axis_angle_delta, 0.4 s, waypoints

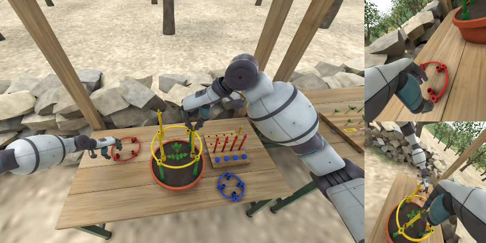R 520 -20 493, -1 0 -100, 20 98 0, 0, tips 21 46 153, 24 70 155, 9 56 79. L 645 483 68, 1 0 -100, -88 48 -1, 61, tips 22 -17 153, 34 -98 155, 9 -98 154. Head 3 46. Camera 136 4 909, 70 4 -72, 5 -100 0

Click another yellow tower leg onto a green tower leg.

right position: 0.0 -0.1 -1.3; gripper: 0.0; thumb: 0.1 0.8 -0.2; index: 0.1 -0.7 -0.2; middle: 0.0 -0.1 0.1
left position: 0.0 0.0 0.0; gripper: 6.1; thumb: 0.0 0.0 0.0; index: 0.0 0.0 0.0
